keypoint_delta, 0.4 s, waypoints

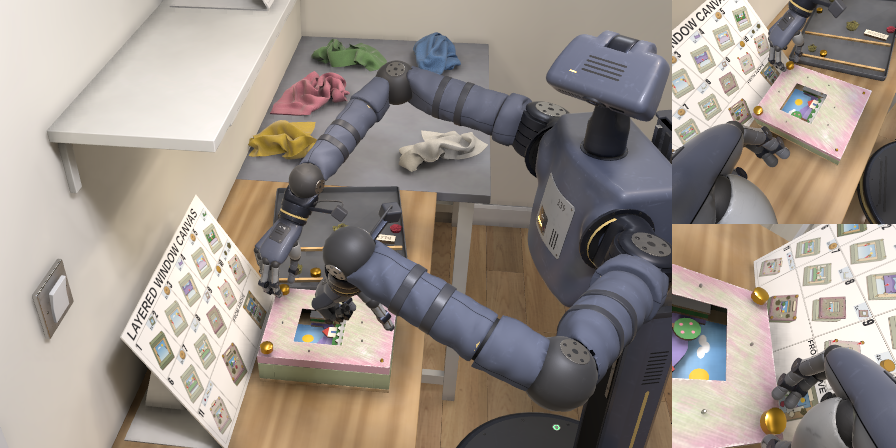R -128 1070 1272, 0 100 1, -63 1 -78, 32, tips 15 23 124, 24 70 126, 6 70 125, -10 41 64, -22 40 57. L 33 859 940, 44 90 5, 66 -29 -69, 77, tips 15 -1 124, 24 -92 126, 6 -93 125, -10 -40 66, -21 -39 60. Base. Camera 1165, -1 59 81, 100 2 0

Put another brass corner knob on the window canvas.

R500476511506499500493499500t500500500i500500500m500499500r500500502l500500501 L500500500503498497497501504t500501500i500499500m500500500r500500500l501500499 B500500500
